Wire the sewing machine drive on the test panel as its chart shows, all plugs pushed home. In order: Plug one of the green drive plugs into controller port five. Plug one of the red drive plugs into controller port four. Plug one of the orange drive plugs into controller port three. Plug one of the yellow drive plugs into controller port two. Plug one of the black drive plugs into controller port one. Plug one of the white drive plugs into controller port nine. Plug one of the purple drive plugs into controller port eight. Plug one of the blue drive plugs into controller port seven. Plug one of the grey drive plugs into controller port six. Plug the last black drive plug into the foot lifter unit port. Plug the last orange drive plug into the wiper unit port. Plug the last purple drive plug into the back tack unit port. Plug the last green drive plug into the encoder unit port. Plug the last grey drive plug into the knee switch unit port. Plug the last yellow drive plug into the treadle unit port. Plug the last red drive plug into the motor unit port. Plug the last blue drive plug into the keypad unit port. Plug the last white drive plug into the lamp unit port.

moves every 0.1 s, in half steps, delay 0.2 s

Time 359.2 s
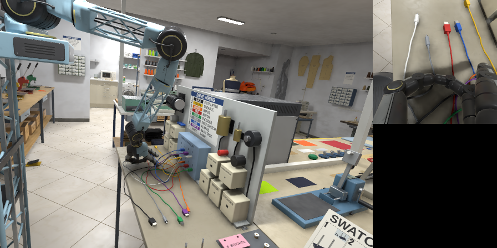C514 R445641542501583555597485521000t500489660i530606671m500507661r470602673e482480470

Rt500517487i500504497m500473479r500500499
Rt500505494i500510493m500489490r500509494
Rt500492497i500517487m500509497r500519487
Rt500486500m500517499r500518487
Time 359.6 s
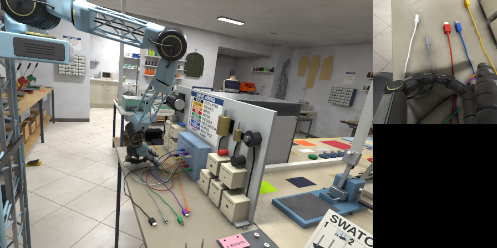C514 R445641542501583556597485521000t500489660i530606671m500507661r470602673e482480470

Rt500485500i500509492m500519500r500515488
Rt500490500i500505495m500513501
Ri500503497m500504500
hold
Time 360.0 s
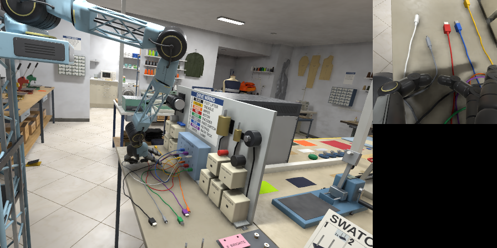C514 R445641542500583556597486521017t500479658i530622660m500519660r470620660e482480470

Rt500500501
Rt500500501
hold
hold
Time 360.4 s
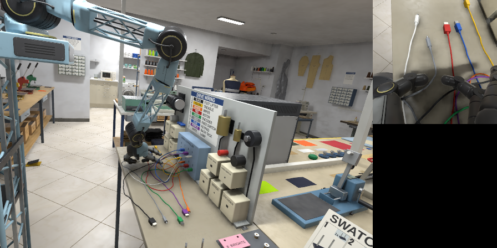C514 R445641542500583556597486521026t500474658i530625657m500523660r470625657e482480469

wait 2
R500492500
R500480500
R498468504502502499500
R495462511503504500500
R491460518507508500500
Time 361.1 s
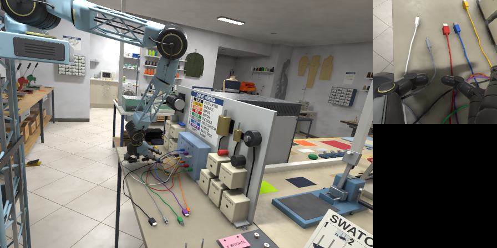C514 R445639542500583556597486520026t500474658i530625657m500523660r470625657e483478469

R488460528510510500500
R486464529510510500500
R489470527509508499500
R493482517506506498500
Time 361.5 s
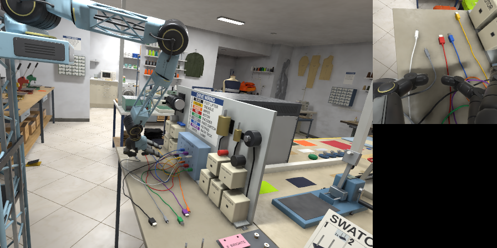C514 R443631547503580560598485514026t500474658i530625657m500523660r470625657e483474469

hold
R498498501
hold
hold
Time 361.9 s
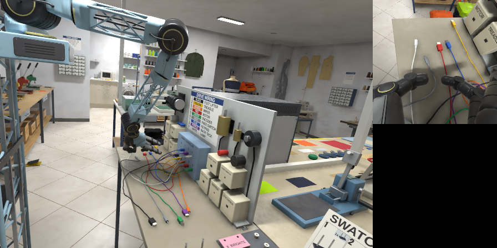C514 R442627550506578562598484510026t500474658i530625657m500523660r470625657e483474469

Re500500503
Re497494524
Re496488539
Re494484551
R498500501e494482551
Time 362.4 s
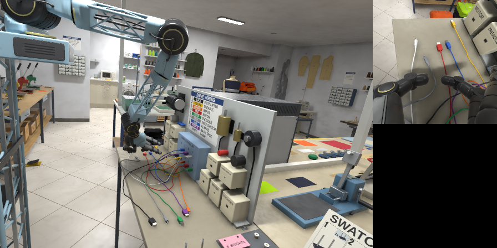C514 R442627549506578562598484510026t500474658i530625657m500523660r470625657e483473470

Re492482552
Re491484553
R498498501501500502500t500501500m500499501e492484555
R493492505503494500500t500502499i500499501m500498499r500499501
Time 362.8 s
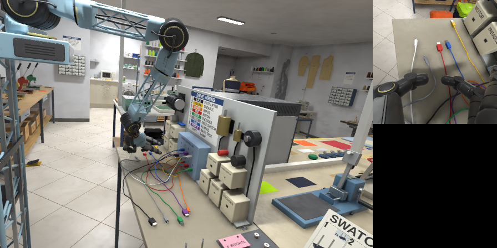C514 R442627550506578562598484510026t500474658i530625657m500523660r470625657e482470480

R487486509506488501500t500504498i500494505m500494498r500496504
R477478516511480502500t500501499i500500501m500498499r500500501
R474478523515474504500t500503499i500497503m500496499r500497503
R478496532516470506500t500499501i500503497m500502502r500502499
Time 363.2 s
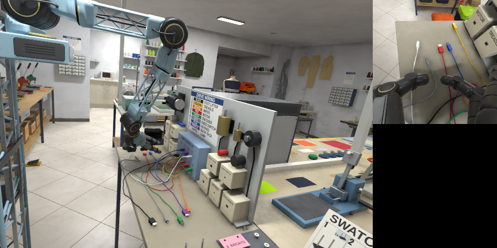C514 R441626551503577564598484514023t500476657i530623658m500521659r470624657e481467486

R487518538516468506500e506550449
R499540540516468506500e502564467
R508550536515472507500i500505496e495564496
R508544529509480506500i500505496m500501500e492552510
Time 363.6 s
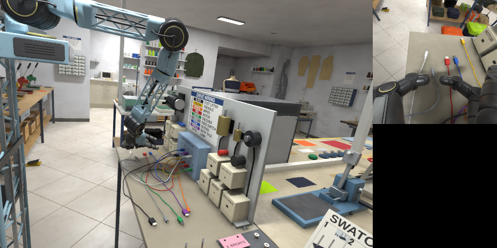C514 R436625557488570570594485531021t500477657i530621660m500520660r470623659e482472478

R505532518505488504500
R503516508504494502500i500503497
Ri500501499
hold
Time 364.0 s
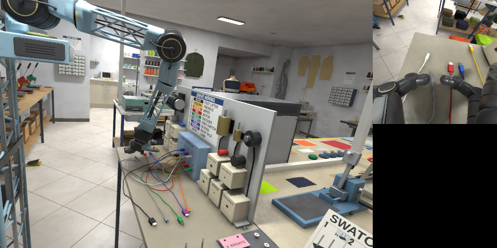C514 R437633563475564572589485544023t500476658i530624658m500522660r470624657e481481478

hold
R500512503
R498526504
R496538505
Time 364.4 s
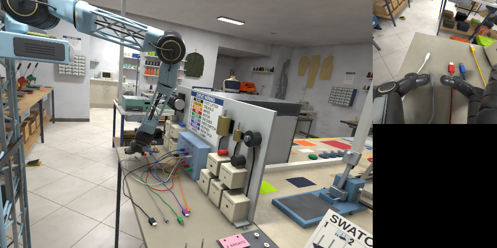C514 R437634563474563573588486544023t500476658i530625657m500522660r470625657e481483478

R496540505
R500536503
R500526500
R502514499
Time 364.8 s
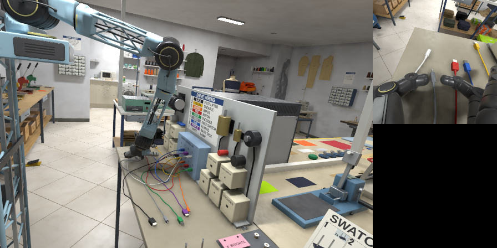C514 R437641564474563573588486545023t500476658i530625657m500522660r470625657e480489480

hold
hold
hold
hold
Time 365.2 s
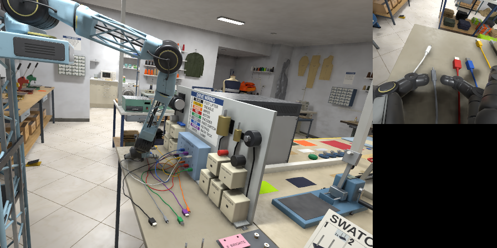C514 R437644564474563573588486544023t500476658i530625657m500522660r470625657e479492481

hold
Rt500504500m500496500
Rt500505500m500495500
Rm500495500
Rt500504500m500495500
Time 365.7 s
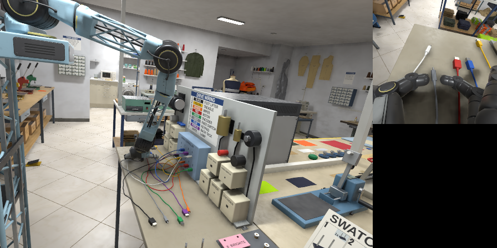C514 R437644564474563573588486544020t500477658i530625657m500520660r470625657e479492481

Rt500503500m500495500
Rt500503500m500495500
Rt500504500m500495500
Rt500504500m500495500
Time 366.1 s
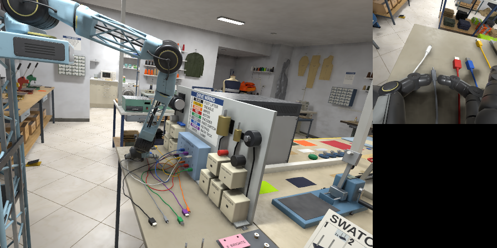C514 R437644564474563573588485544010t500481658i530625657m500514660r470625657e479492481

Rt500501500m500498500
Rt500504496i500497502m500491494r500497503
R498502501t500510493i500494505m500482488r500494505
Rt500516489i500493506m500475481r500493506
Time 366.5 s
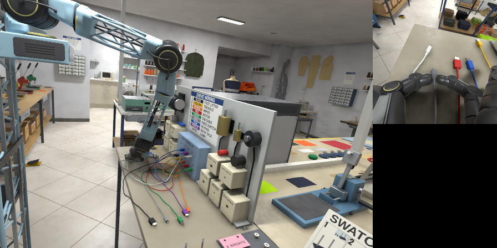C514 R437644564474563573588485544006t500483659i530625657m500512661r470625657e479492481

Rt500517489i500492506m500474482r500492506
Rt500519488i500492506m500471480r500492506
Ri500492506r500492506
Rt500520487i500492505r500492506
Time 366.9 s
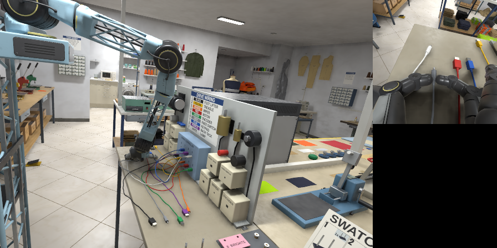C514 R437644564474563573588485544005t500483658i530616664m500511660r470619662e479492481

Ri500492505m500471479r500492506
Ri500492505
Ri500492505r500492505
R497502500i500492505r500492505
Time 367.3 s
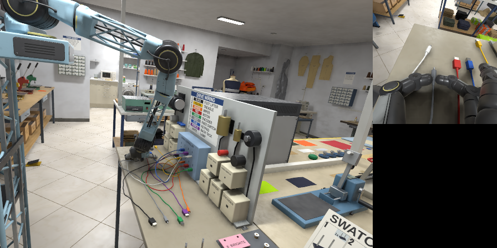C514 R437644564475563573588484544005t500483659i530607670m500511660r470616664e479492480

R497498500
R497492500r500492505
R497480500
R500470500t500521486r500492505
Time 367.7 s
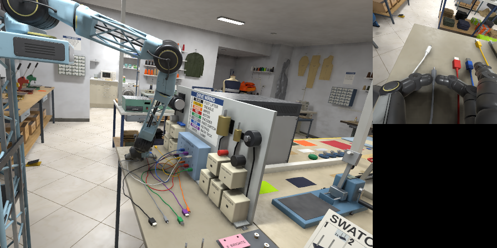C514 R437644564475563573588484544005t500483659i530599675m500511661r470614665e479492480

R503462500t500519487m500472480r500492505
R500462500t500516490i500498500m500477485r500492505
R500466500t500513492i500497501m500481489r500492504
R498474501t500511493m500484491r500491504
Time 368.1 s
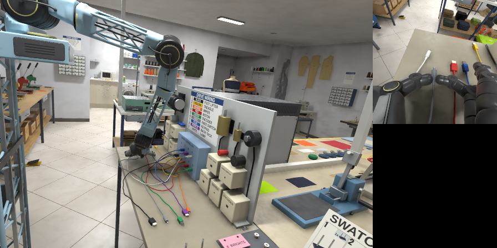C514 R437638564474564573588485544005t500483659i530598676m500511661r470604671e480487480

R500484500i500497501r500492504
hold
R500498500
Rt500511494i500501500r500500499
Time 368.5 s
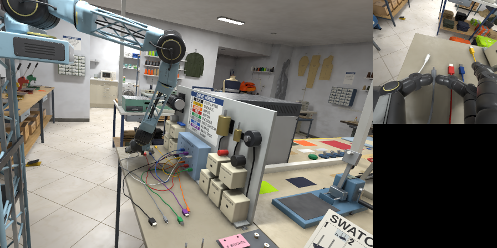C514 R437633564474564573588485544005t500483659i530594677m500511661r470595676e481482479

hold
R500500500500502500500
R504492499500508500500
R509484499500514497500e504498475
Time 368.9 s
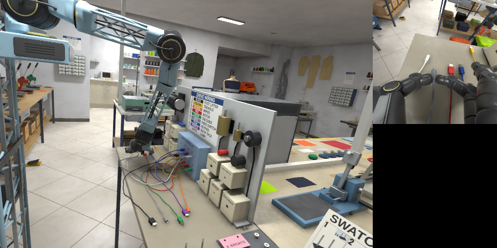C514 R437633564474563573588485544005t500483659i530595677m500511661r470593676e481482479

R517472500502522496500
R520464498502530496500
R526456499501536494500
R529454499501540492500t500512493i500500499m500482489
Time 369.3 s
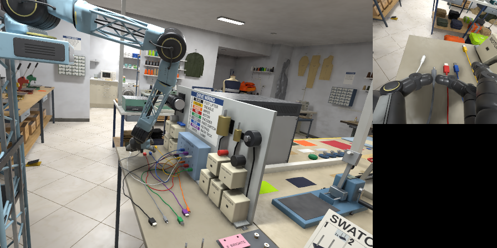C514 R439629564484563576593484534005t500483660i530594677m500511661r470594676e482481475

R530452501501542492500t500513491m500480487r500501501
R530454498500542493500t500515490m500477485
R532460497500542493500t500517489m500475482
R534468493500542493500t500519487m500472480r500499500
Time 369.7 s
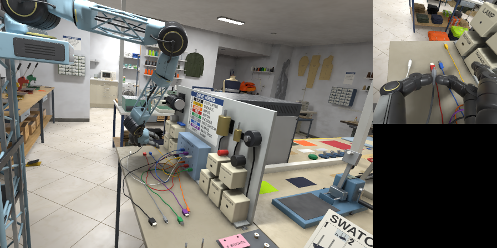C514 R445620564507563577598480507005t500483660i530594676m500511661r470595676e482475475

R535476488500542493500t500520486m500470477
R539482485499542491500
R539488483499544491500
R541492481499544491500
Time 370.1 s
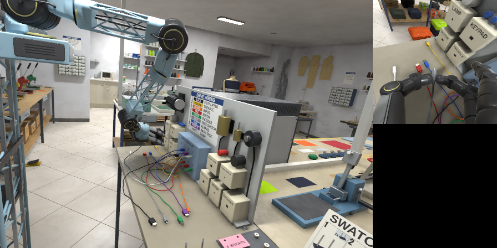C514 R453613562531563572595476480004t500483660i530594676m500511661r470594676e482472477

R541494481498542494500
R542494480497542492500
R543494482497542492500
R542496483497544492500
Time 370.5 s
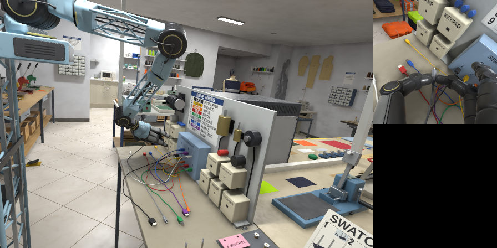C514 R462612558553562558584471454004t500483660i530594676m500511661r470594676e482476477

R543494485495544493500
R542496483495542493500
R545496484495542493500
R549498486497542495500
